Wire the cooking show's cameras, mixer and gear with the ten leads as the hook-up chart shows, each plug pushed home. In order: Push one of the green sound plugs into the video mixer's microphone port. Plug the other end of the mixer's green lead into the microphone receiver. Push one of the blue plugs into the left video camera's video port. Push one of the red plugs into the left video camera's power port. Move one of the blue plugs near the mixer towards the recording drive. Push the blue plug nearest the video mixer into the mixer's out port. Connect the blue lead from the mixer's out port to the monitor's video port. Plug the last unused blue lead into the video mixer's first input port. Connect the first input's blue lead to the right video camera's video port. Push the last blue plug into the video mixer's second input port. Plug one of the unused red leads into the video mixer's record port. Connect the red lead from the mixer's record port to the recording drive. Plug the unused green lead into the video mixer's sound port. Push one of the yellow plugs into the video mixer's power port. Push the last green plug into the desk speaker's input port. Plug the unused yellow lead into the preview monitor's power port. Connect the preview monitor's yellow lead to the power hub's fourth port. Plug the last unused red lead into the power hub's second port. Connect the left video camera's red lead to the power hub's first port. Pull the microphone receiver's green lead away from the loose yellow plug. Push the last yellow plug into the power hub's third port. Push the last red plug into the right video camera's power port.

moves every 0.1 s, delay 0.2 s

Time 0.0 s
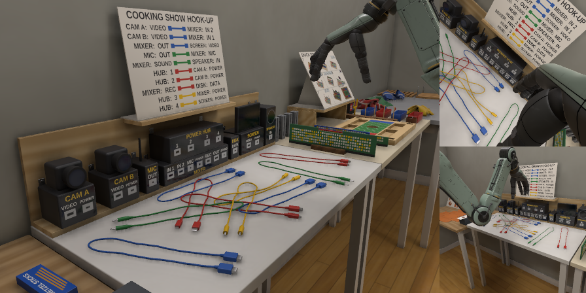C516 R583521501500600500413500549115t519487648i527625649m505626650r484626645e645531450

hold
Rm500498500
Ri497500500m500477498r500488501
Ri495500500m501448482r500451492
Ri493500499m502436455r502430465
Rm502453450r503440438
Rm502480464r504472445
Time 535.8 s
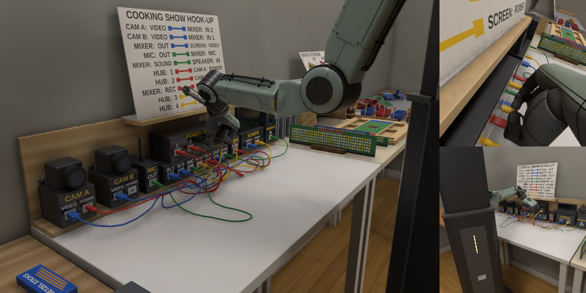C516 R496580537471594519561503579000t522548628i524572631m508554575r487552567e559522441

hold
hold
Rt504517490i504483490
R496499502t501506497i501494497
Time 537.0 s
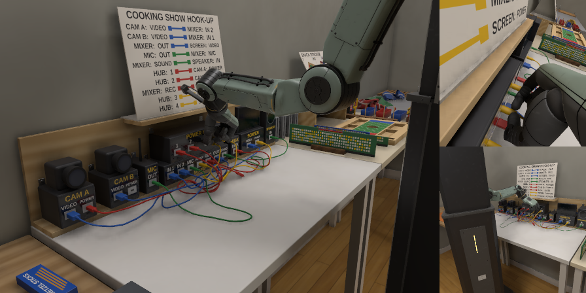C516 R495578537471594519560503580000t521546628i524574631m508554575r487552567e559522441

R535496482504504504500i501498499m500499510r500499506
R543505481506506505500t500498500m500499508r500499507
R545512482507507506500i500499500m500500506r500499506
R543516485508507507500r500499505
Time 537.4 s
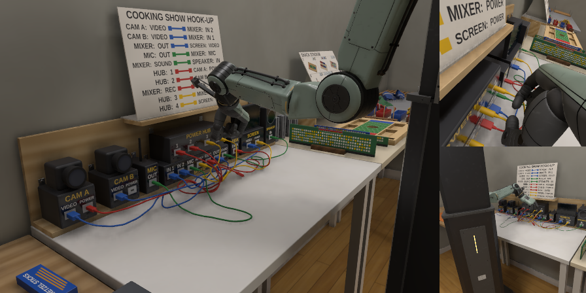C516 R505573532469592522563502578005t522540628i524575630m508552583r487550573e569526432

R538521489508507507500m500500502r500499503
R532524492507506506500
R524521494506505505500m500500501
R517515496505504504500
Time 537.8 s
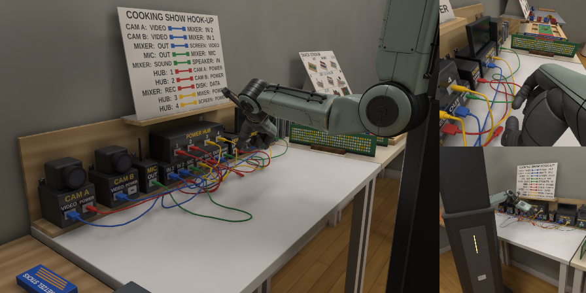C516 R524580526463586536570501571005t522539628i524575630m508552588r487549579e584528418

R509508498
hold
hold
Rt501500501
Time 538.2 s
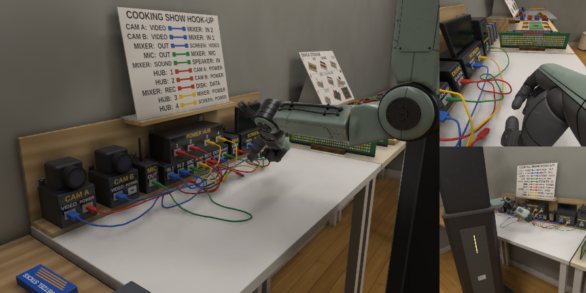C516 R532586524460581544574500567005t522539628i524575630m508552589r487548580e589528412

Rt515506503i499511506m499502504r500500501
Rt541525500i498540512m498514538r500499519
Rt554545486i503575500m495565561r496531556
Rt543560470i509579482m498617534r492592555
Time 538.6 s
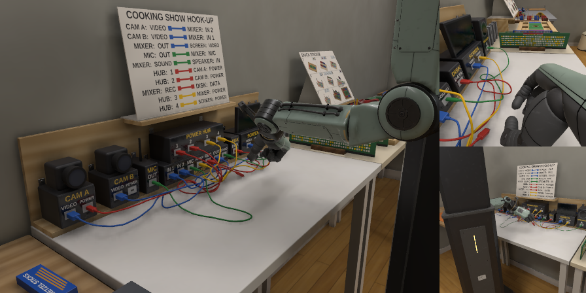C516 R531586524460581544574500567006t525540630i523577632m508552590r487548580e589528412

Rt511562460i510554475m500615492r492617520
Rt493544468i509522483r495589484
Rt490521482i504504496m501514489r499537479
Rt498499501i498487512m500491508r499511490
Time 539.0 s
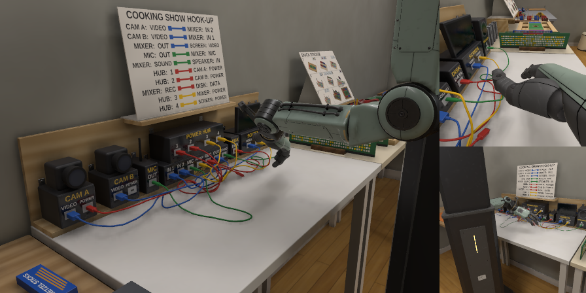C516 R532586524461581544574500567042t585601604i530664624m505661641r479631643e589528412

Rt496482513i489453531m499446525r501477514
Rt486466518i489414532m500395503r504421518
Rt471454511i494406516m502391458r508387480
Rt459449496i499439502m503432445r508412441
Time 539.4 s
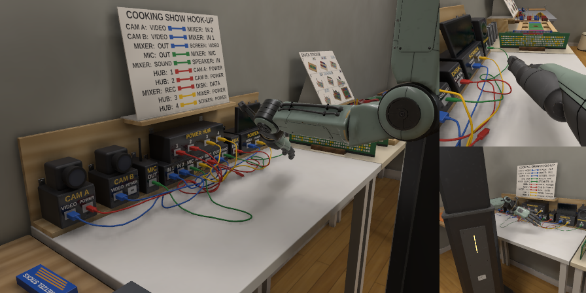C516 R532586524461581544574500567022t575616594i529653634m505662640r478664626e589528412

Rt469463493
Rt483481494i501492498
Rt493496496i501495499m500499493r500500493
R500501500t498499498m500500494
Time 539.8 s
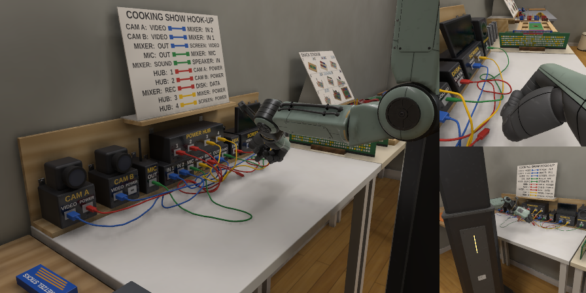C516 R531586524461581544574500567000t538559602i522563651m508553597r487549587e589528412

R496505501502501499500t498499498
R491510502504503497500i500498499
R485516504506504496500t498500498i500499500
R482520505507504495500t499500499
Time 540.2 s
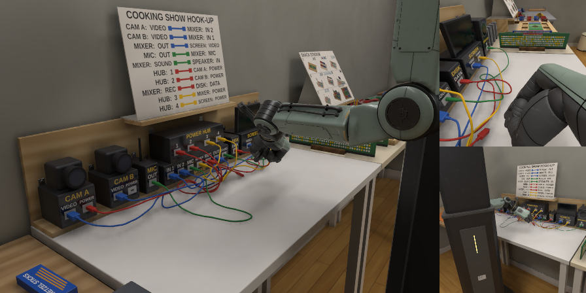C516 R531587524461581545575499567000t529553598i523558649m508553590r487549580e589528412

R482516506505503496500
R484511507503502498500
R488507507501501499500
R490505506
